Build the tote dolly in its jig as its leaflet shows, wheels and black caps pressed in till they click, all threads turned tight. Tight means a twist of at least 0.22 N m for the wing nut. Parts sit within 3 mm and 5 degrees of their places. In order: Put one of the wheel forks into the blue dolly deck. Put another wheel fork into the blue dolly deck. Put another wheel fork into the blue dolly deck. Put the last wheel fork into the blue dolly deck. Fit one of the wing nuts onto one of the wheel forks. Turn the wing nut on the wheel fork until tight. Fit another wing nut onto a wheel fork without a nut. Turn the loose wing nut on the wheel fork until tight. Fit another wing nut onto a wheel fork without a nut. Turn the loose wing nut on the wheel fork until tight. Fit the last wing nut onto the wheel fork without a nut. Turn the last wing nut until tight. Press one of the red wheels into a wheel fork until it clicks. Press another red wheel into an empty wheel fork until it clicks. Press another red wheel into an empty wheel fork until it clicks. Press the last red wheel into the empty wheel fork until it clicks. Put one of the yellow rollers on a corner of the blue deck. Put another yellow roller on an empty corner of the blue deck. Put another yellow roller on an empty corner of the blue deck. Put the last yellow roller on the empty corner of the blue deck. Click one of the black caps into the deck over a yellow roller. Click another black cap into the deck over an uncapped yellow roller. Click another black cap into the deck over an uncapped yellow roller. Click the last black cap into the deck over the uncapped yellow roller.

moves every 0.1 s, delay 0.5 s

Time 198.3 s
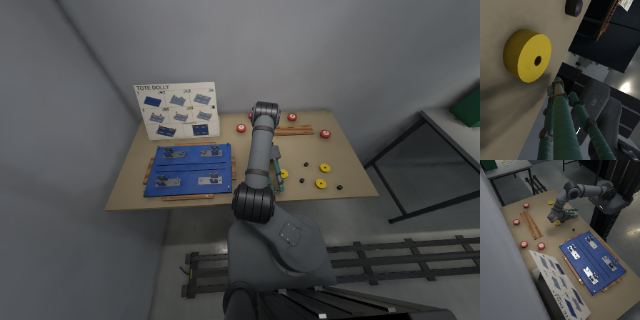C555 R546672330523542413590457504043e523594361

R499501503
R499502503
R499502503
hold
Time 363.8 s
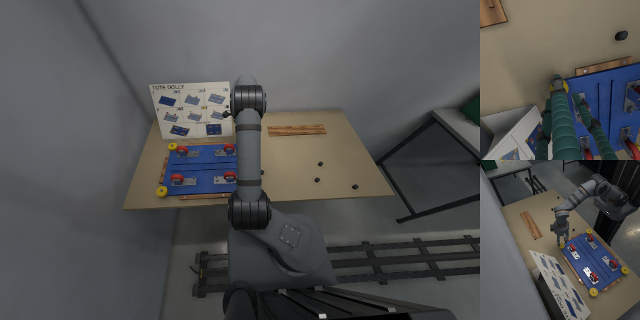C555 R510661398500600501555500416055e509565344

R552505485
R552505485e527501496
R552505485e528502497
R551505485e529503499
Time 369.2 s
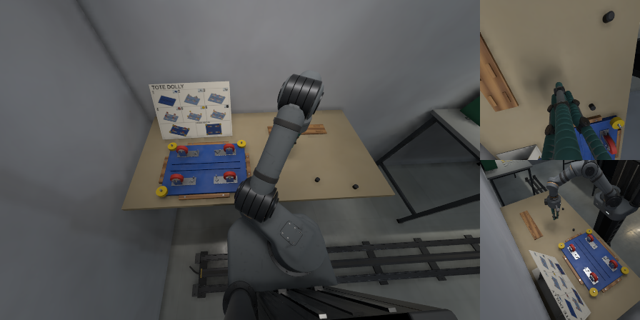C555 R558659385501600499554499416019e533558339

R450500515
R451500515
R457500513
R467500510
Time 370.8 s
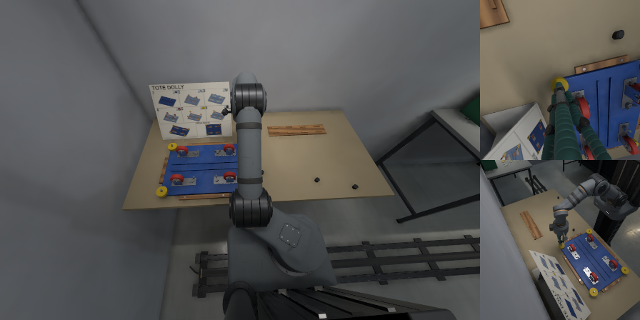C555 R504663400501600500555500417019e506568346

R500511500
R500509500
hold
R500509501
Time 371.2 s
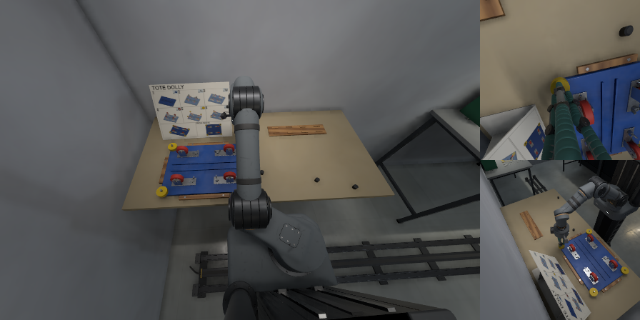C555 R503667400500600500555500417019e506570347

hold
hold
R501505501
R501501501
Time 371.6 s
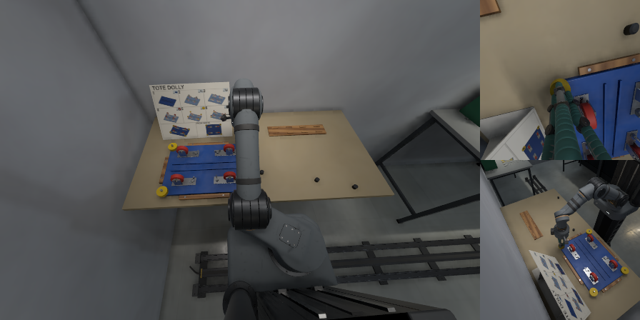C555 R503670401500600501555500417019e505571348

R500499501
R500498501
hold
hold
R501498501500500500511
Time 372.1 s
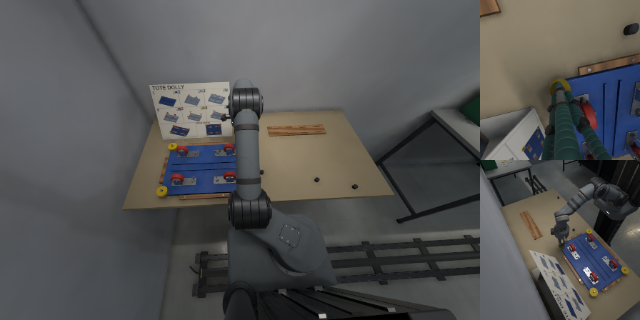C555 R503670400501600500555500417019e506570348

hold
hold
R500499499
hold
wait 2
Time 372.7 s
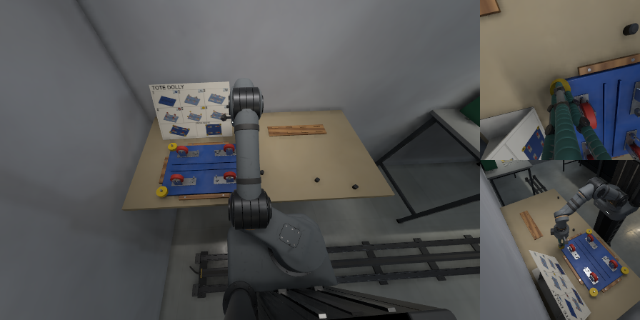C555 R504669400500600500555500417022e506570347

hold
R500487500
R502474498
R516472491e508483486
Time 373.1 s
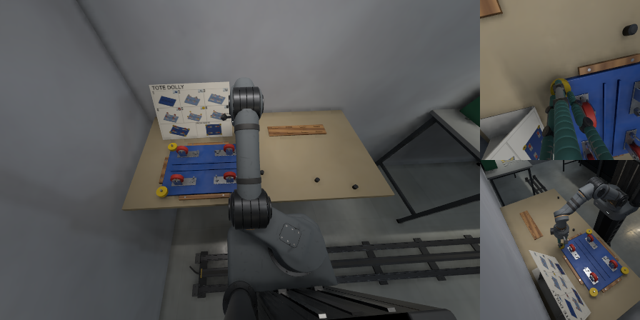C555 R504669400501600500555500417031e506570347

R531480482500500500503e514483480
R541490476
R544499473
R546505473
R546506473499501500500
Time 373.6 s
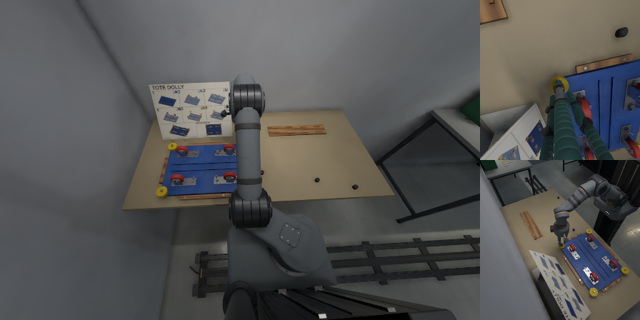C555 R508659398501600501555500417031e507565344

R546506473
R546506473
R545506473
R545507473
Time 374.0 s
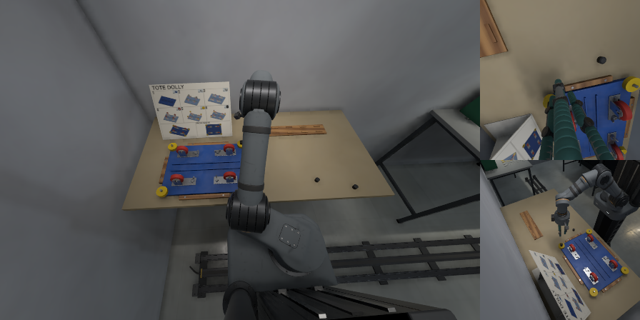C555 R528659386500600501555501417034e516558335

R545507473499500500500
R545506474
R546506474e525503491
R545506473
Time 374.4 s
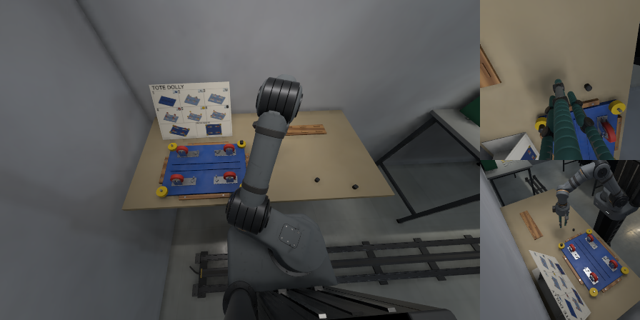C555 R545661376500600501555501416034e526555330

R545506473
R545507474
R545507474
R543506474
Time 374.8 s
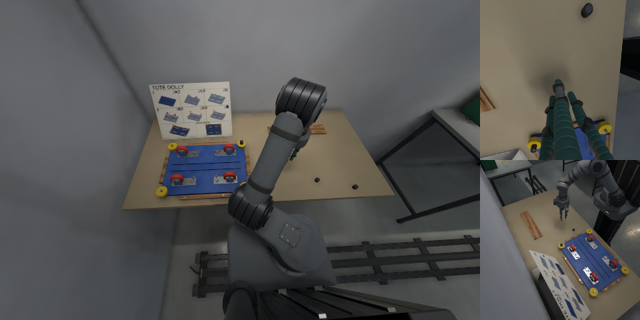C555 R565664364500600501555501416034e538555326

R538505478
R529504483
R516502491
R505500497
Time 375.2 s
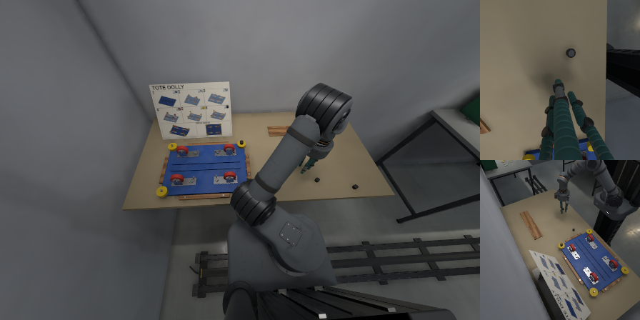C555 R585667353500600500555500416034e550557323

R500500500
hold
R500501500
R502508501
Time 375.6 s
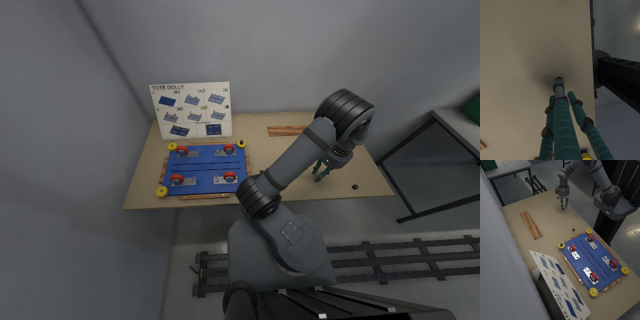C555 R598669345500600500555500416034e559558321

R504514502
R504516501
R502514500
R500511500
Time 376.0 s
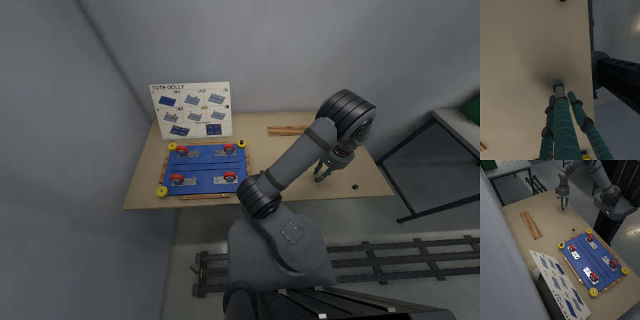C555 R598670345500600500555500416034e559558321

R499509500500500500500
R499506500
R500503500
hold
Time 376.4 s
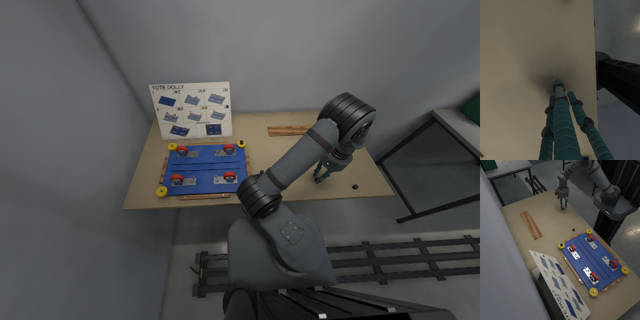C555 R599675345500600500554500416034e562562323

hold
R500500500500500500466
hold
hold
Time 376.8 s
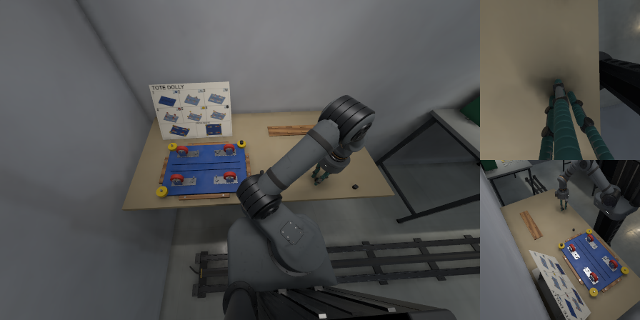C555 R599678346500600500554500416034e563564324

hold
hold
hold
hold
hold
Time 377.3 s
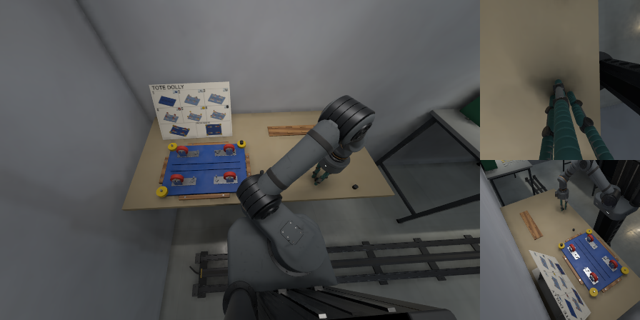C555 R599678346500600500554500416025e563564324

hold
hold
R500487500
R498473500
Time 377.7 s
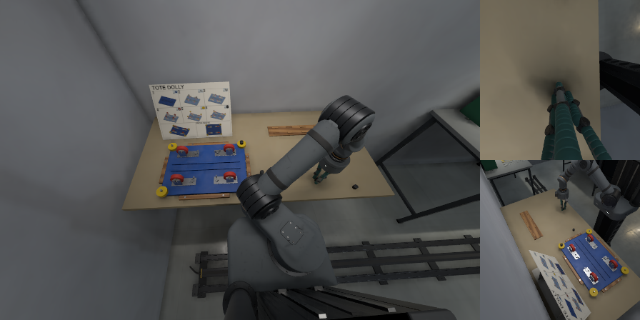C555 R599678346500600500554500416020e563564324

R488465498
R477464496
R465471495
R456481493
R451491493e464488484
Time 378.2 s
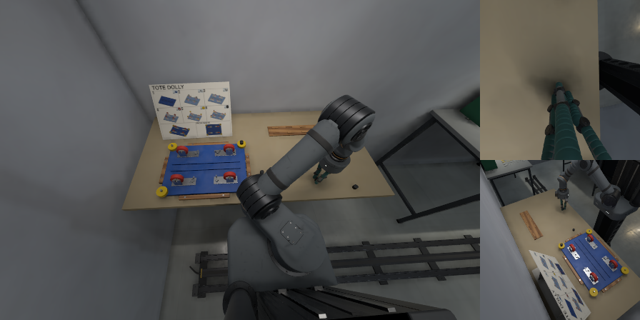C555 R599674346500600500554500416019e560560322

R449497493e465491484
R449499492
R450500492
R449500492
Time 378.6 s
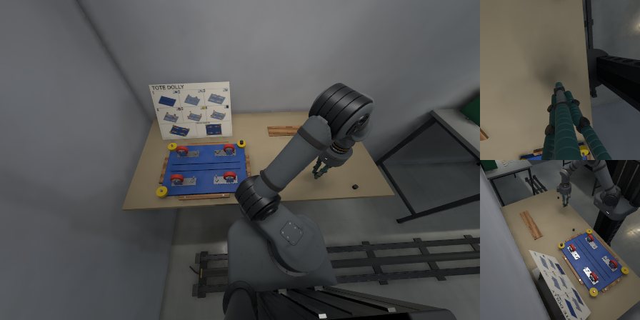C555 R588661344501600501554500416019e546550316

R449500493
R449500493
R450500493
R450500492
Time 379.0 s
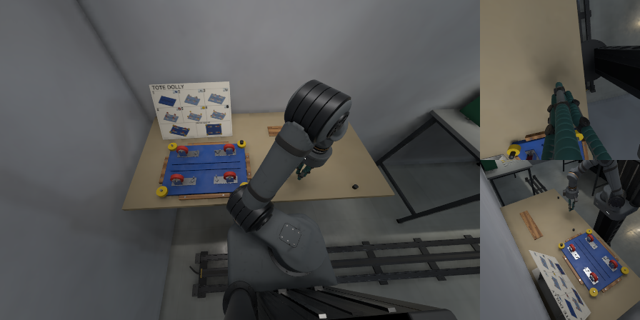C555 R566659341501600500554500416019e531546309

R450499492
R450499493
R452500493
R459501494
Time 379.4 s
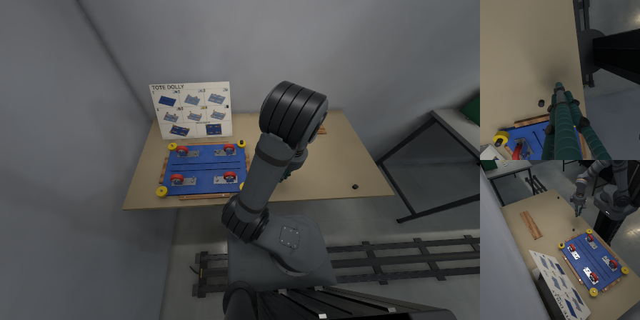C555 R543659337501600500554500416019e519543302

R469500496
R483500498
hold
hold
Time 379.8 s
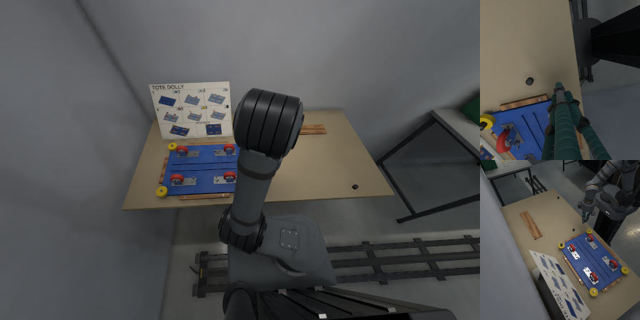C555 R521659334501600500554499416019e509542295

hold
R493508501
R488515502501499499500
R491515503501499499500
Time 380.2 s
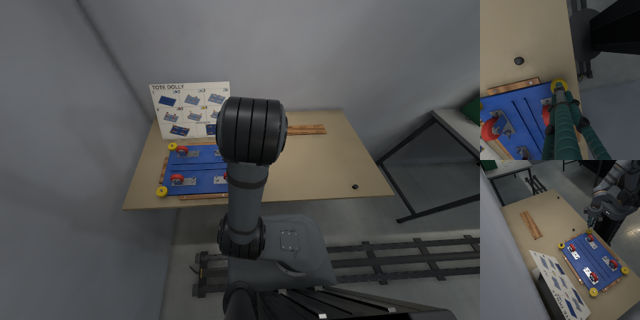C555 R510659332500600500554500416019e506541293

R497511501
R500510500
R500510500
R500511500
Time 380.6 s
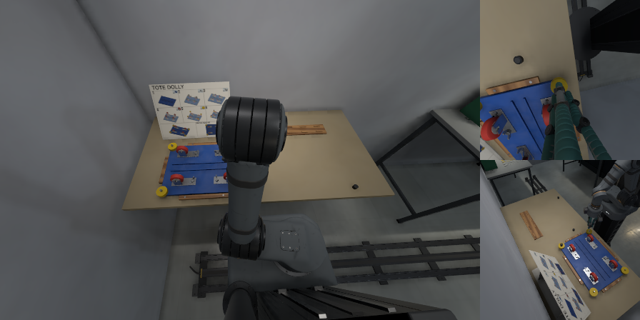C555 R508662333500600500555500416019e505543296

R500511500e501507505
R500510501
R500509501
R499509501
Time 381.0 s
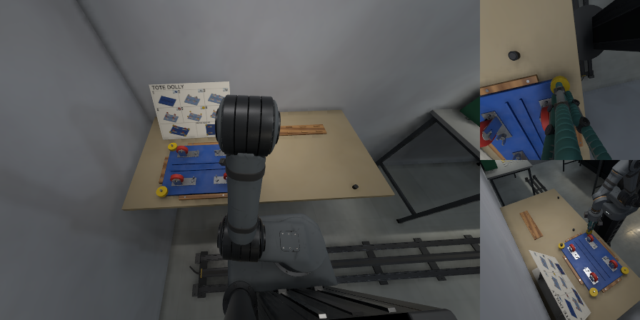C555 R507667333500600500555500416019e505545300

hold
R500501502
R500501502500500500500
hold
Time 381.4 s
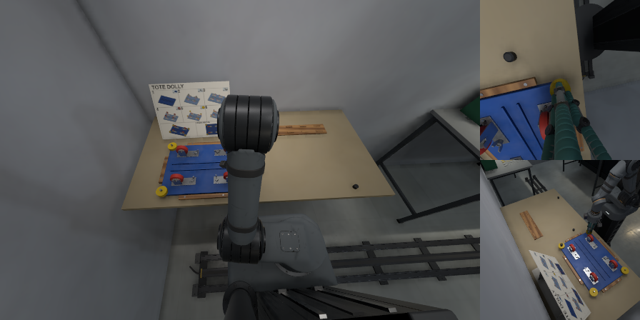C555 R507669333500600501555500416019e505546302

hold
hold
R500491502
R500481502
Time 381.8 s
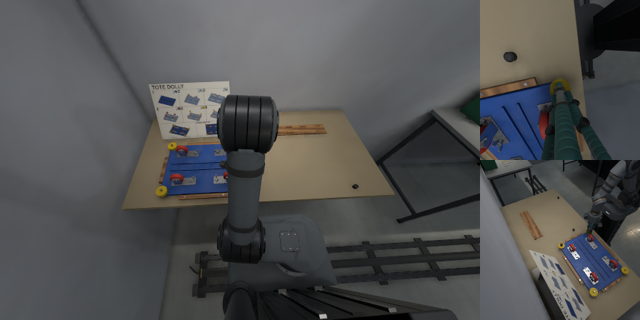C555 R507669333500600500555500416019e505546301

R500472501
R500472500
R501476499
hold
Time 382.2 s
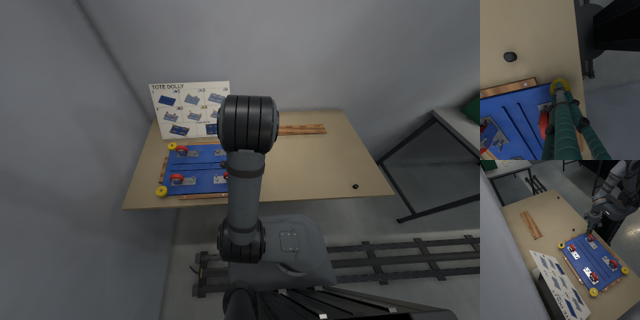C555 R507668333501600500555500416019e505545300

hold
hold
hold
R503497498
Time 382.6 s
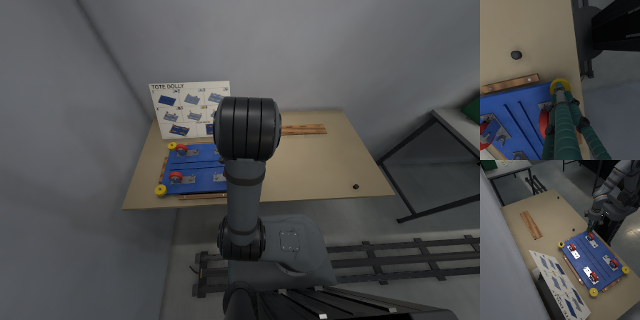C555 R507660333501600500555500417019e504542293

R503500498
R503502498
R503503498
R502504498
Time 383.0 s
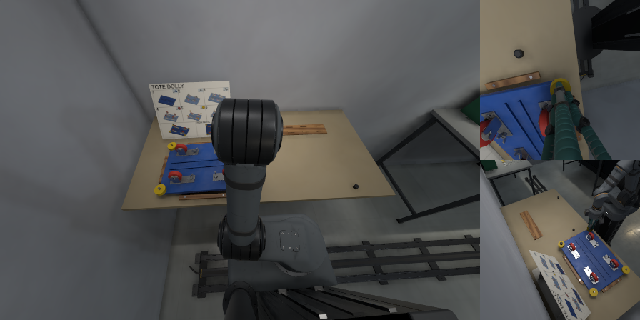C555 R507659333500600501555500417019e504542293

R502504498
R502503498
R502503499
R502502499
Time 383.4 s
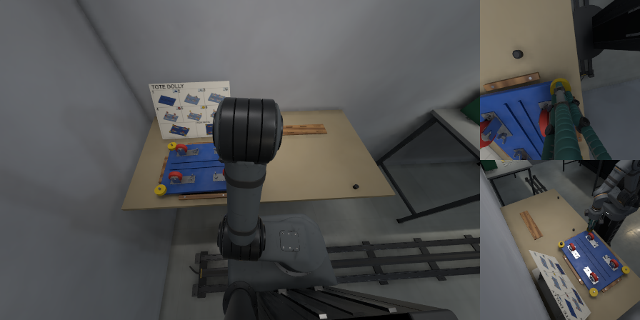C555 R507662333500600501555501416019e505542295

R501501499
R501501498
R501500498
R501500499
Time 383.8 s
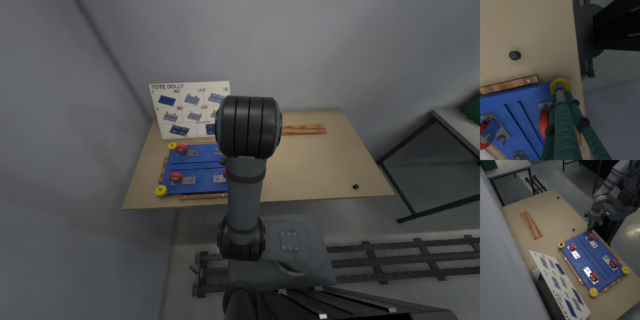C555 R507665333500600501555501416019e505544298

R501499499
R501498499
R501498499
hold
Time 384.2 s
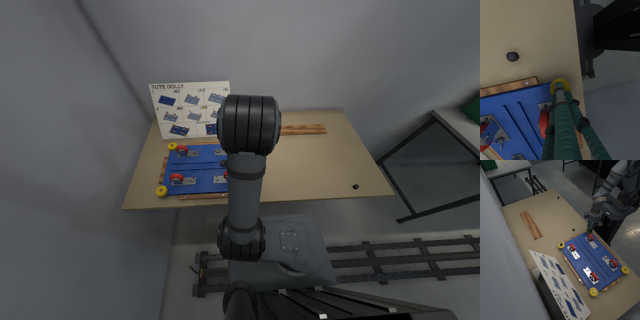C555 R508668333500600501555501416019e505544299

hold
R501501499499500500511
hold
hold
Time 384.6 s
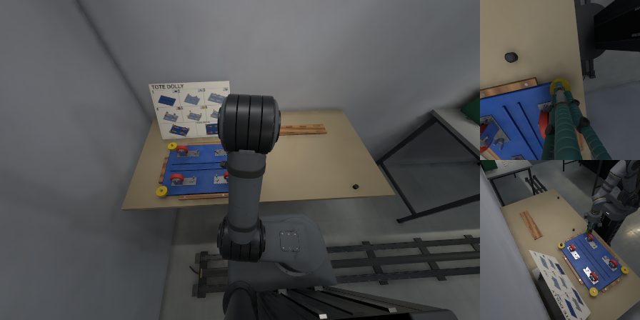C555 R508669333500600501555501416019e505545300

hold
hold
hold
R500486500
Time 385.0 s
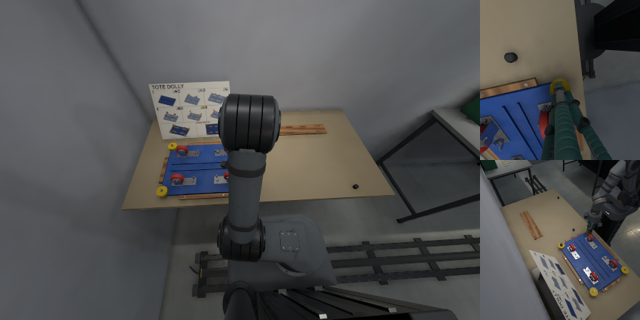C555 R508669333500600501555501416026e505545301

R503473500
R519472500
R537479500500500500503
R549490502
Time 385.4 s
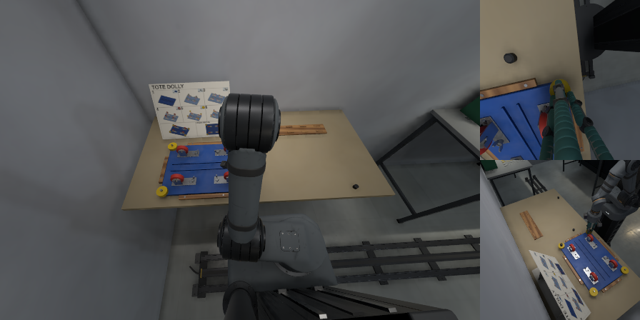C555 R508669333500600501555500416031e505545302

R554498501
R555503501
R554504501499500499500
R555505501e528507517
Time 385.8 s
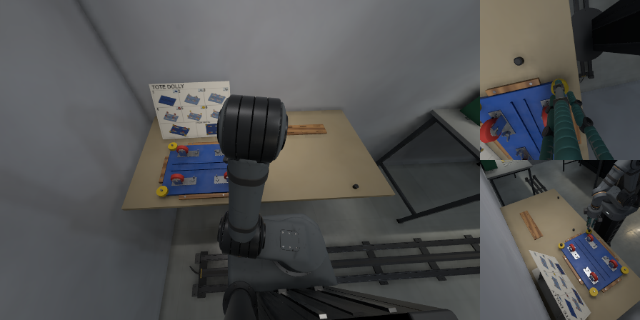C555 R516658333500600501555501416031e508541294

R555505501e530508516
R555505501e532508516
R555505502e533509515
R554505501
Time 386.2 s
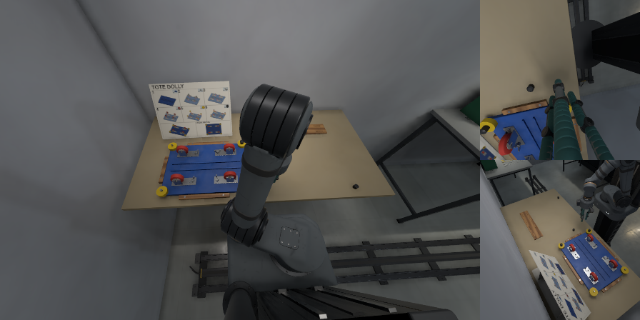C555 R542659334499600501555501416034e518541300

R554505501
R554505501
R554505502
R554505501
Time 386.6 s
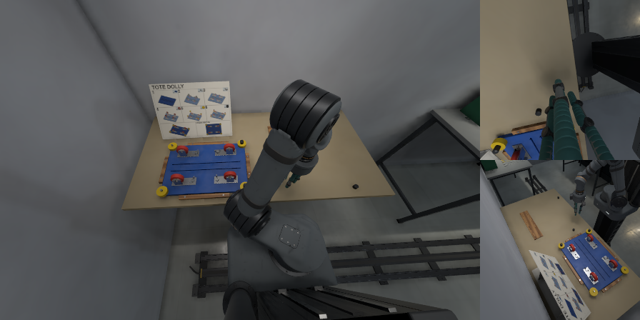C555 R563661334499600500555501416034e532545307

R554505501
R554505502
R554505502
R554505502500500499500
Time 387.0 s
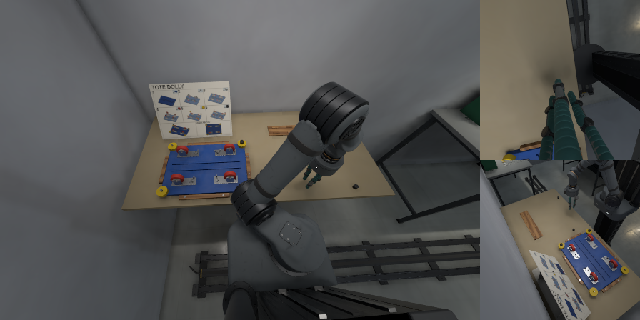C555 R586663335500600500555500416034e548550313

R554505501
R554505501
R552505502e539522503
R544504502
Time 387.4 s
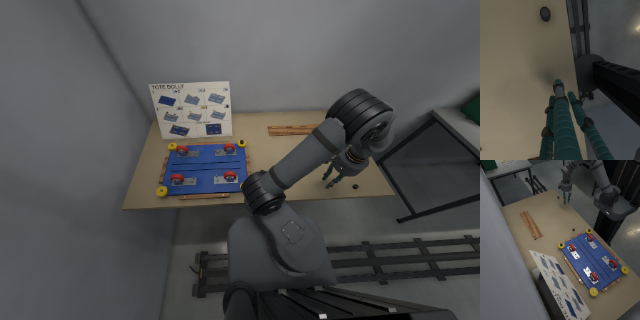C555 R610665335500600500555500417034e566557318

R534503501
R519501501
hold
hold
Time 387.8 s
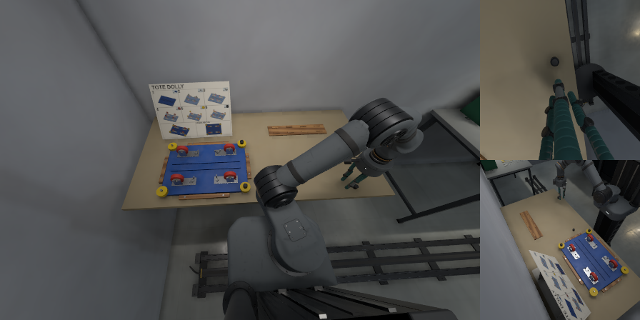C555 R633668336500600500555500416034e584566321

hold
R502511500500501500500
R503521499
R502521499
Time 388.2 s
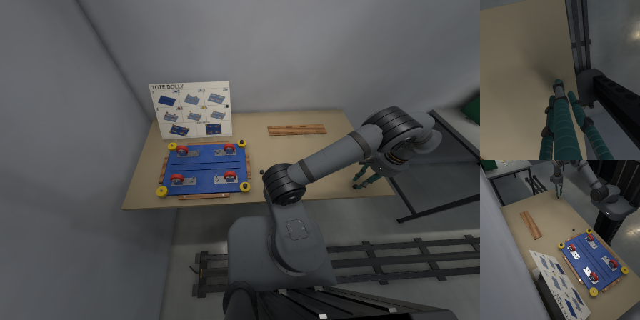C555 R643668336500600500555500416034e592569321

R500514500
R500508500
R500504500
hold
